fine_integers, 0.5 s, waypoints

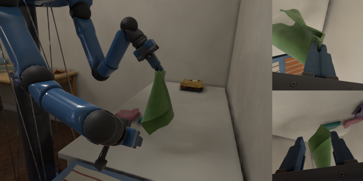R 616 -191 958, -6 81 -58, -100 -5 4, 50. L 606 80 1149, 63 5 -77, 77 6 63, 5. Base. Camera 866 -692 1287, -41 87 -28, 90 43 2
61560,-19097,95799,-16892,16447,9063,4959,60628,7985,114938,17625,19015,6767,476,0,0,0

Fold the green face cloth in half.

61558,-19099,95804,-16891,16446,9062,4959,60627,7984,114953,17611,18996,6786,0,10,-5,-1
